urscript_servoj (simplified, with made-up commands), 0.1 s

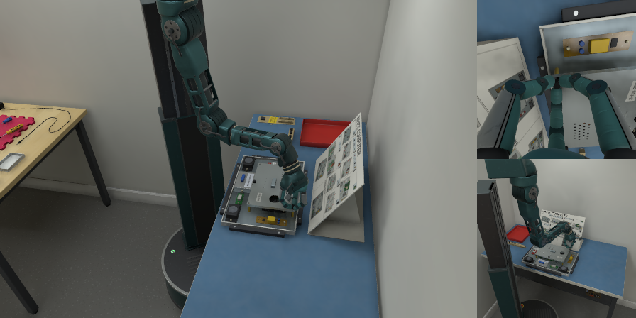R joints -44 6 87 -16 -56 -155, 387 260 72, 0 0 -100, -92 -39 0, 8, tips 0 -12 152, 11 6 152, -11 6 151. Torso joints 825. Base. Camera 1258 -176 1043, -76 21 -62, 30 95 -5
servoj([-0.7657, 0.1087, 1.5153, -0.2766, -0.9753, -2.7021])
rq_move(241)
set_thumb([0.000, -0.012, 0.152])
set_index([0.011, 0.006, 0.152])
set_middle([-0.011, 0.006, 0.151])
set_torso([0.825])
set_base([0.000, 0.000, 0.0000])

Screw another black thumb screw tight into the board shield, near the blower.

servoj([-0.8347, 0.1604, 1.4440, -0.5500, -1.1547, -2.1919])
rq_move(255)
set_thumb([0.000, -0.006, 0.149])
set_index([0.003, 0.001, 0.147])
set_middle([-0.003, 0.001, 0.147])
set_base([0.000, 0.000, -0.0001])
